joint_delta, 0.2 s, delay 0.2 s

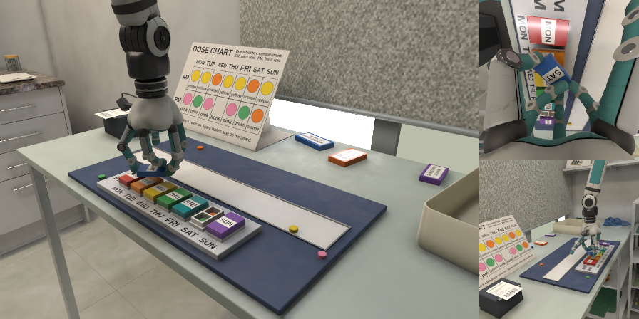R joints -19 44 119 -2 16 63, 469 136 81, 1 -1 -100, 73 -68 1, 48, tips 0 -52 147, 112 -37 130, 13 18 146, -13 18 146, 7 2 133. Torso joints 896. Base. Camera 151 -470 383, 61 69 -40, 75 -66 -1

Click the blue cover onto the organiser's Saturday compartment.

R621492525516480033485t500511498i500500499m498493497r502494498l500500500 B500500500
